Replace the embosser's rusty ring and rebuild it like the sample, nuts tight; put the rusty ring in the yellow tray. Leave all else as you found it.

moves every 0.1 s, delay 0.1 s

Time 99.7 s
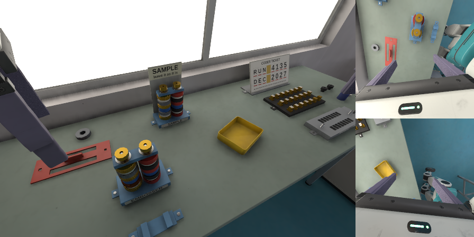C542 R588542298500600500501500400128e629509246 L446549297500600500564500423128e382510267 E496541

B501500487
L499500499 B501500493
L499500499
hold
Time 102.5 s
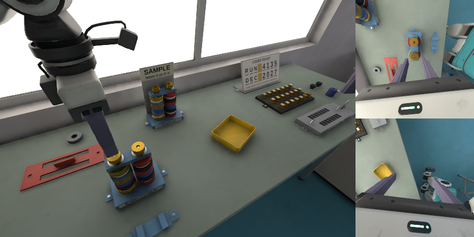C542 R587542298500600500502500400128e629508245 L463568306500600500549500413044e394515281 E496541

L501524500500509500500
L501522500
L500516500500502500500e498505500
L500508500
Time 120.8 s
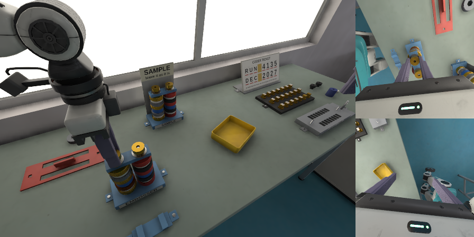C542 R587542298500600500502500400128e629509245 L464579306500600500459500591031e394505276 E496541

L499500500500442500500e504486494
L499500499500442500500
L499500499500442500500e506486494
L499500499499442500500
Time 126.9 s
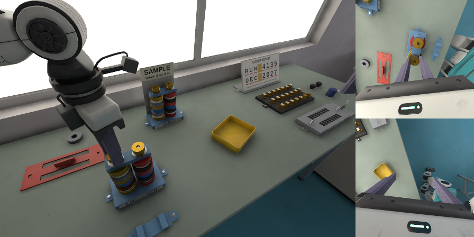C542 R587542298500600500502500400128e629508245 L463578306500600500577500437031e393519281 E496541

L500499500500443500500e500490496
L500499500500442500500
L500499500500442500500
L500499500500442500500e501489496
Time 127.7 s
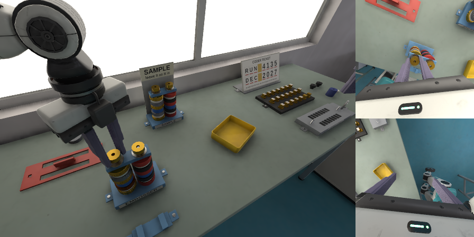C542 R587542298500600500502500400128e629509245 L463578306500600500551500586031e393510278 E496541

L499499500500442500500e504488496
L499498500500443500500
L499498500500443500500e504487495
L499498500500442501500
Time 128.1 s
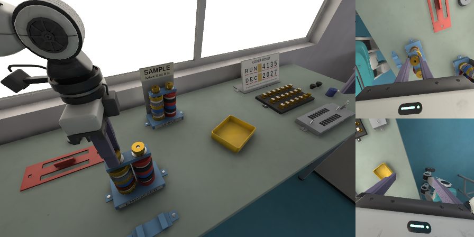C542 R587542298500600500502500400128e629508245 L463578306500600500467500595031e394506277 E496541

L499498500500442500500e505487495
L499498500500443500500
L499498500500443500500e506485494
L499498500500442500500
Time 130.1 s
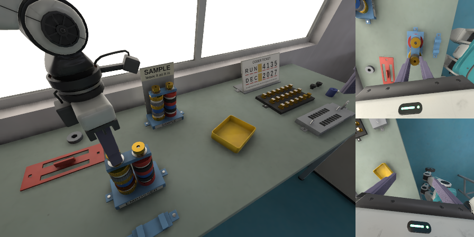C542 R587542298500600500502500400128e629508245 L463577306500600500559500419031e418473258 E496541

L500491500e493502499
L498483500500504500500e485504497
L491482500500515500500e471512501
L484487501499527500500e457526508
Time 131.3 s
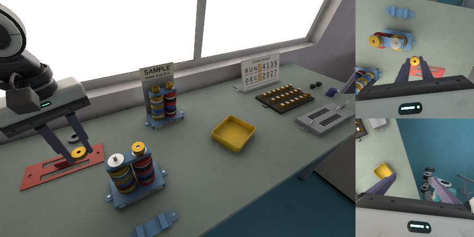C542 R587542298500600500502500400128e629509245 L442580308501600500419500441031e384501262 E496541

L488532501500557501500e490522503
L489532501500557500500e491521502
L489531501500557500500e492520501
L488531501501557500500e493519500
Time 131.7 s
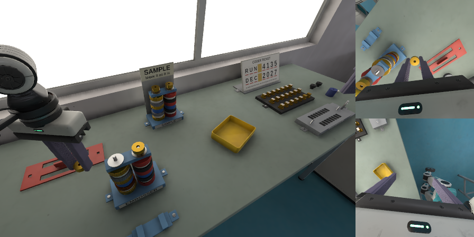C542 R587542298500600500502500400128e629508245 L436594309500600499403500522031e379510263 E496541

L489531501501555500500e493516499
L490531501500549500500
L493532501500533500500
L497532501501516500500
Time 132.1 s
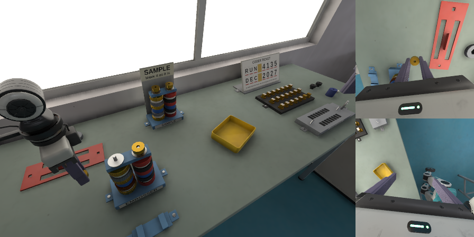C542 R587542298500600500502500400128e629509245 L432608310500600499445501583031e376518264 E496541

L499526500
L500516499500501500500
L500507500
hold
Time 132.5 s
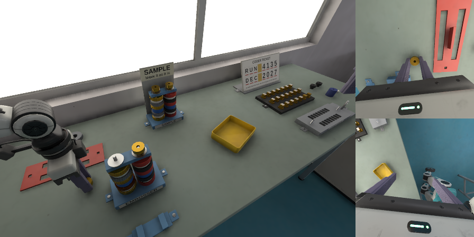C542 R587542298500600500502500400128e629509245 L431618309500600500452500588031e376523266 E496541

hold
L500501500500500500511
hold
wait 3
L500500500
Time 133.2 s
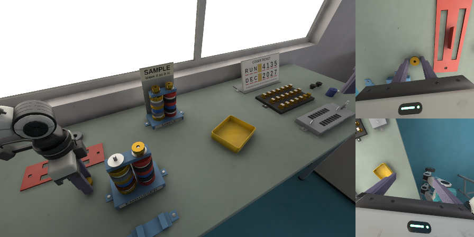C542 R587542298500600500502500400128e629509245 L431618310500600500452500588042e376524266 E496541

L500498500
L500491500
L501482500500502500500
L504472500500513500500
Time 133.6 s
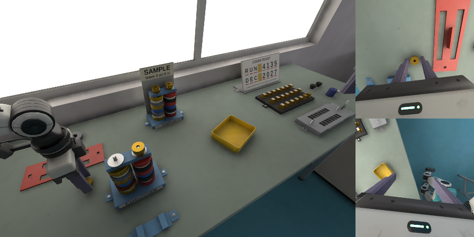C542 R587542298500600500502500400128e629509245 L431616310500600500452500588042e376523265 E496541

L507465501500527500500
L511462501500541500500
L513461501500551500500
L514461501500555501500e507486504
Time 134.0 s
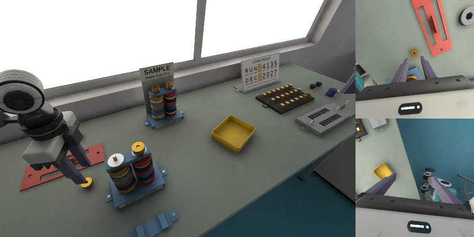C542 R587542298500600500502500400128e629508245 L435600310500600500497500600042e376519264 E496541

L515461501500556501500e510484506
L515461501500556500500e509486505
L515462502499556500500e510488507
L519467502499556500500e513489511
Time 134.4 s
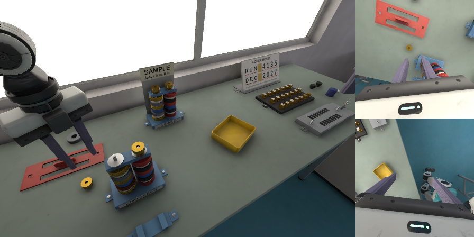C542 R587542298500600500502500400128e629508245 L442581310500600500580500561042e381512267 E496541

L525474502500556500500e515493515
L532484503500555500500e519495520
L538493503500555500500e524497524
L541496504500556500500e528499526
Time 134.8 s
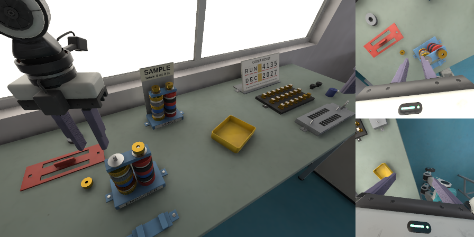C542 R587542298500600500502500400128e629508245 L453573311500600500600500492042e387509272 E496541

L541497504500556499500e529501525
L540497503500553499500e529502523
L536499503500547499500e527503520
L526506502500534500500
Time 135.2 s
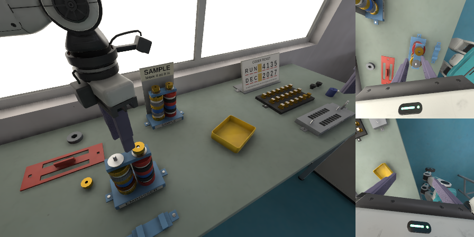C542 R587542298500600500502500400128e629508245 L471572312500600500563500422042e400509283 E496541

L515513501500521500500
L506518501500510499500
L501518501
L500511500
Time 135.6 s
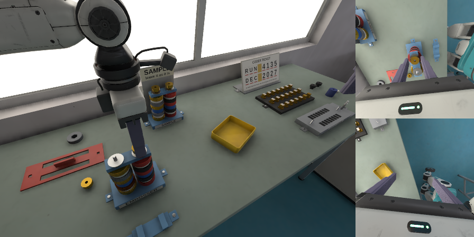C542 R587542298500600500502500400128e629509245 L477578312500600500539500408042e406513288 E496541

L500504500500499500478
hold
hold
hold
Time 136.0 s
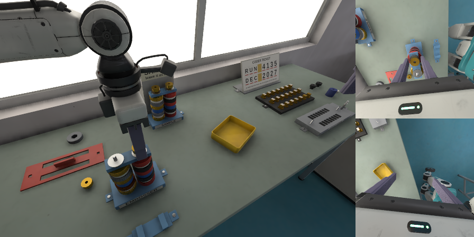C542 R587542298500600500502500400128e629509245 L477580312500600500539500408042e406514288 E496541

hold
hold
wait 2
L500499500500476500500
L500499500500451500500e500491496
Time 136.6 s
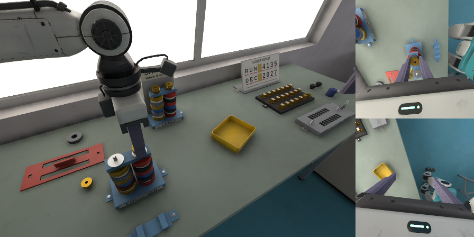C542 R587542298500600500502500400128e629509245 L477580312500600500543500410031e406514288 E496541

L500499500500442500500
L500499499500442500500e501489496
L500499499500441500500
L500499499500441500500e503486495
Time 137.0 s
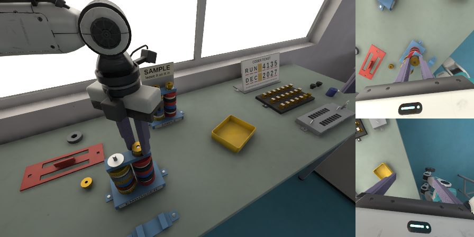C542 R587542298500600500502500400128e629508245 L477579312500600500596500473031e406510286 E496541

L501499499500441500500
L501499499500442500500e504487495
L501499499500442500500
L502499499500442500500e505486495
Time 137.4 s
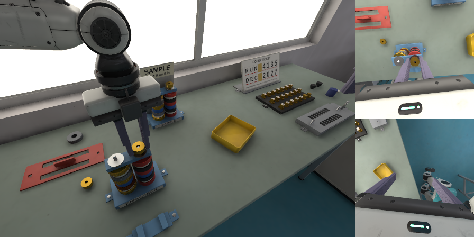C542 R587541298500600500502500400128e629508245 L477579312500600500582500557031e407505284 E496541

L502499499500442500500
L502499499500441500500e507484494
L502499500500441500500
L502499500500442500500e509484493
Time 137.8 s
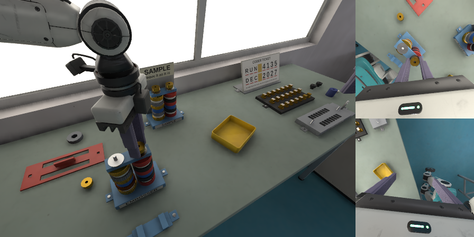C542 R587542298500600500502500400128e629508245 L476579312500600500508500600031e409499282 E496541

L502499500500442500500
L502499501500442500500e510483492
L502499501500442500500
L502499501500442500500e512483491
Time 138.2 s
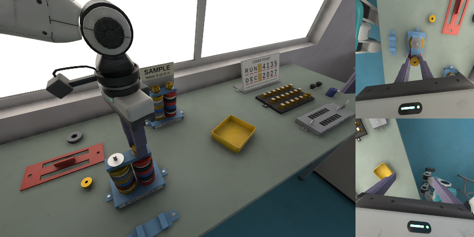C542 R587541298500600500502500400128e629508245 L476579312500600500429500570031e412492279 E496541

L502499501500441500500
L501499502501441500500e507491495
L501499502501442500500e502497499
L501499502501442500500e501498499
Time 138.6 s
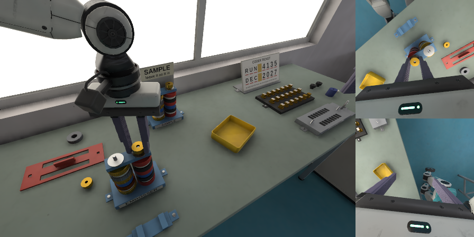C542 R587542298500600500502500400128e629508245 L477579312500600500401500490031e416487276 E496541

L501499502501441500500e501499499
L500499502501441500500e500501500
L500499501500442500500e499501501
L500499501500442500500
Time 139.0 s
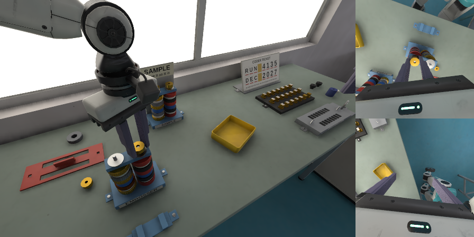C542 R587542298500600500502500400128e629508245 L477579312500600500444500417031e416486275 E496541

L500499501500442500500
L500499501500442501500
L500500500500446501500e518483488
L500500498500451501500e542469475
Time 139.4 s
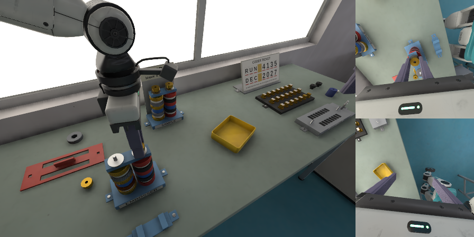C542 R587542298500600500502500400128e629509245 L477579312500600500527500404031e420483273 E496541

L500500499500464500510e551468470
L500500500500483501508
L500499500500496501500
L499500500
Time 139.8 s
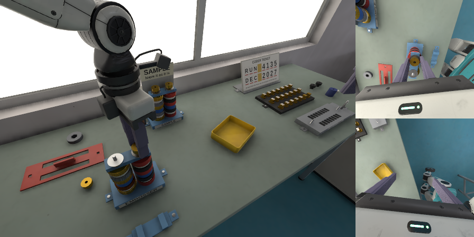C542 R587542298500600500502500400128e629508246 L477579312500600500565500424041e434473264 E496541

L499501499500514500500e487505506
L500501498500537500500e463520520
L500500500500553500500e457527524
L499500501500557500500e464529522
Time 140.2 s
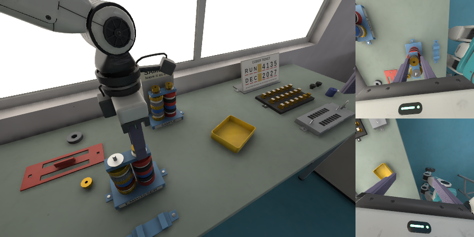C542 R587542298500600500502500400128e629509245 L477579312500600500533500406039e427476268 E496541

L500500500500558500500
L500500500500558500500
L500500500500558500500
L500500500500558500500
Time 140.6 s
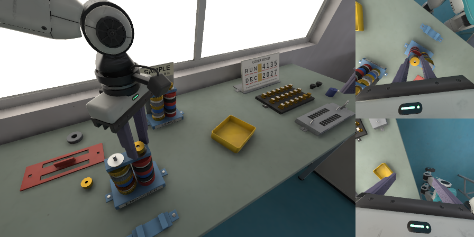C542 R587542298500600500502500400128e629509245 L477579312500600500449500414039e415487276 E496541

L500500500500558500500e491516508
L500500500500558500500
L500500500500558500500e493514507
L500501500500558500500
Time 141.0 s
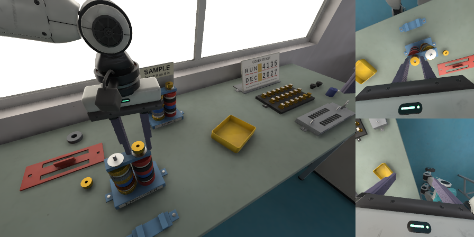C542 R587541298500600500502500400128e629508245 L477579312500600500401500484039e410495280 E496541

L500501500500558500500e495514507
L500500500500558501500
L500499500500558501500e497513506
L500500500500558500500
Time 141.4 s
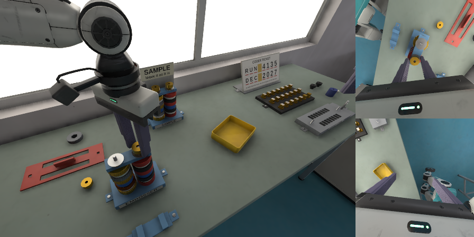C542 R587542298500600500502500400128e629508245 L477579312500600500424500565039e408501283 E496541

L500501500500559500500e496512505
L500501499500559500500
L500500499500558500500e498510504
L500500500500558500500
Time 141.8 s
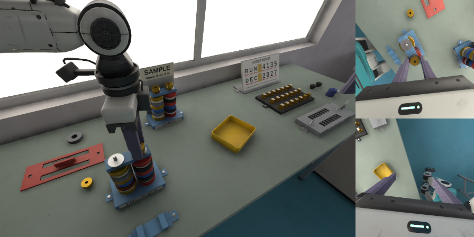C542 R587542298500600500502500400128e629509245 L477579312500600500502500600039e406507286 E496541

L500500500500558500500
L500500500500558500500e499510503
L500500501500558500500
L500500500500559500500e499509503
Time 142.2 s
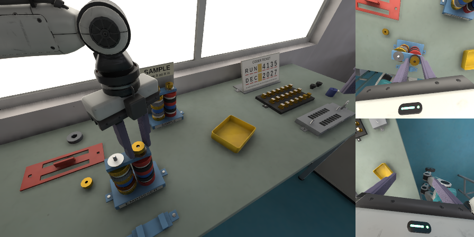C542 R587542298500600500502500400128e629508245 L477579312500600500578500562039e406512287 E496541

L500500500500559500500e499503501
L499500500501558500500
L500500500500558500500e499507502
L500500500500558500500
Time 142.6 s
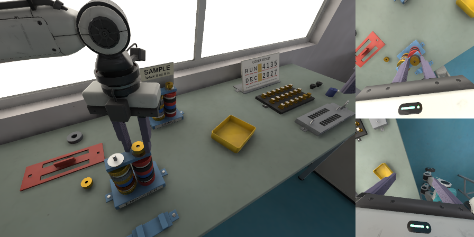C542 R587542298500600500502500400128e629508245 L477579312500600500595500469039e405516289 E496541

L500500500500558500500e501508503
L500500500500559500500
L500500500500546500481
L500500500500522500500
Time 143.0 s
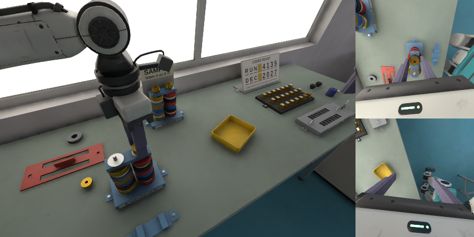C542 R587542298500600500502500400128e629508245 L477579312500600500549500413039e405519289 E496541

hold
hold
hold
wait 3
L500500500500476500500e500493498
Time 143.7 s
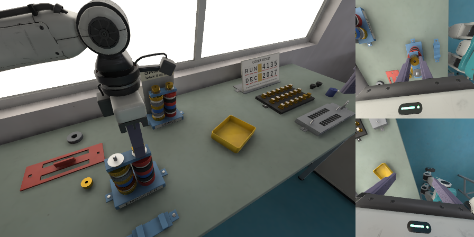C542 R587542298500600500502500400128e629509245 L477579312500600500539500408029e405520290 E496541

L500500500500451500500
L500500500500442500500e500490497
L500500500500442500500
L500500500500442500500e500490497
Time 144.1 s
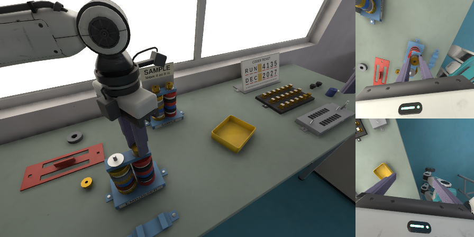C542 R587542298500600500502500400128e629508245 L477579312500600500583500444029e405517289 E496541

L500500500500442500500
L500500500500441500500e501489496
L500500500500441500500
L500500500500442500500e501489496
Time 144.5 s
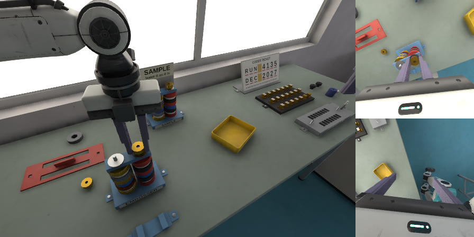C542 R587542298500600500502500400128e629509245 L477579312500600500596500528029e406513288 E496541

L500500500500442500500
L500500500500441500500e502488496
L500500500500441500500
L500500500500442500500e503487495
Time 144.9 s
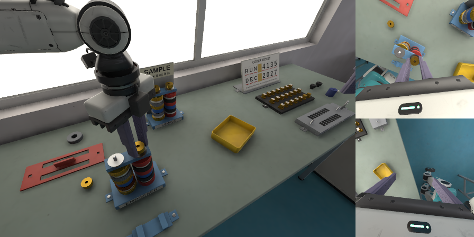C542 R587542298500600500502500400128e629509245 L477579312500600500540500592029e406508286 E496541

L499500500500442500500
L499500500500442500500e504486494
L500500500500441500500
L500500500500441500500
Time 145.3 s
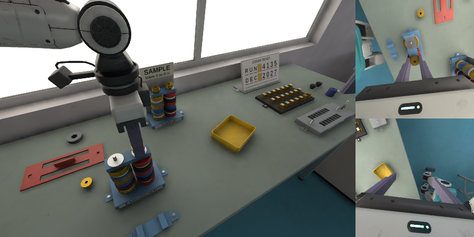C542 R587542298500600500502500400128e629508245 L477579312500600500446500584029e408501283 E496541

L500500500500442500500e506485493
L500500500500442500500
L500500500500441500500e507484493
L500500500500442500500
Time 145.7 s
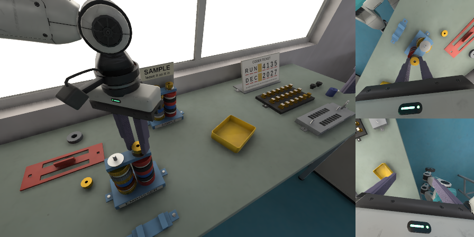C542 R587542298500600500502500400128e629508245 L477579312500600500403500523029e410496281 E496541

L500500500500442500500e509484491
L500500500500442500500
L500500500500441500500e512483490
L500500500500441500500
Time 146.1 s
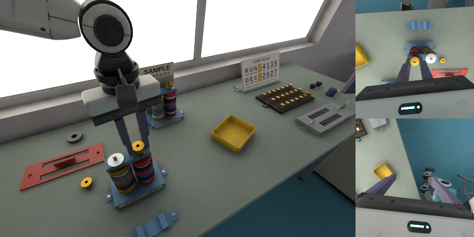C542 R587542298500600500502500400128e629508245 L477579312500600500420500440029e414490277 E496541

L500500500500442500500e507491495
L500500500500442500500
L500500500500443500500
L500500500500447500500e519482487
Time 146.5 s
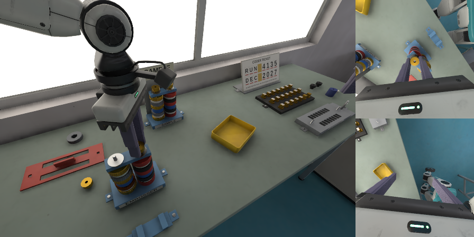C542 R587542298500600500502500400128e629508245 L477579312500600500496500400029e418484274 E496541

L501501498499453500500e542469475
L500500499500464500510e551468471
L500500500500481501500
hold
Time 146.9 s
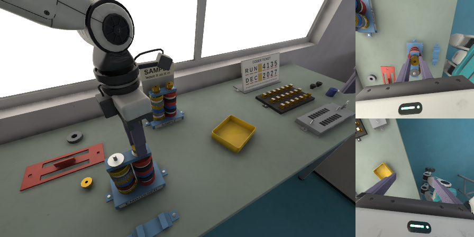C542 R587542298500600500502500400128e629508245 L477579312501600500561500420029e432473264 E496541

hold
hold
hold
L500500500500511500500e490504505
